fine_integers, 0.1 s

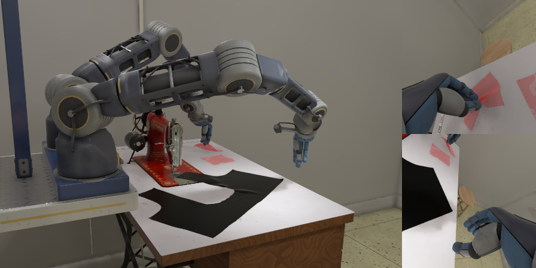R 837 -139 97, 0 0 -100, 58 82 1, 34, tips 13 17 105, 18 62 105, 4 63 105, -10 63 102. L 779 390 42, 1 1 -100, -82 -57 -1, 0, tips 14 -31 105, 17 -43 105, 4 -44 104, -10 -44 101. Camera 46 -1087 455, 42 88 -22, 90 -43 1
83704,-13945,9712,9475,29919,97,3352,1287,1654,10471,1768,6245,10504,355,6285,10549,-1018,6291,10234,77917,38975,4226,-27760,14472,-112,0,1434,-3109,10479,1722,-4338,10474,354,-4376,10355,-1034,-4398,10058

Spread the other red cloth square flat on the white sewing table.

83687,-13947,9743,9482,29919,106,3347,1301,1622,10474,1764,6252,10502,359,6261,10578,-1013,6274,10233,76549,38294,2891,-27765,14470,-55,0,1444,-3183,10507,1718,-4314,10466,354,-4361,10347,-1033,-4382,10050
